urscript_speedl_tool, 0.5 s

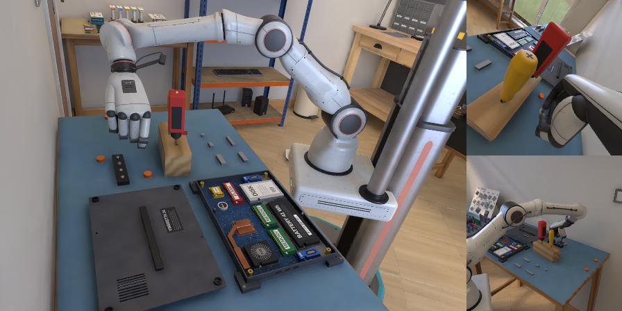R -204 492 806, 0 100 1, 38 0 -92, 2, tips 24 50 154, 26 83 156, 9 62 94, -14 59 84, -30 57 76. Base. Camera 1345, 7 52 85, 99 -13 0

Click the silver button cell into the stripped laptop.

speedl(in_tool([0.030, 0.219, -0.053, 0.00, 0.00, -0.33]), a=5)
rq_move(255)
set_thumb([0.000, 0.000, 0.000])
set_index([0.000, 0.000, 0.000])
set_middle([0.000, 0.002, -0.003])
set_ring([0.000, 0.000, 0.000])
set_little([-0.001, 0.001, -0.002])
set_base([0.000, 0.000, 0.000])
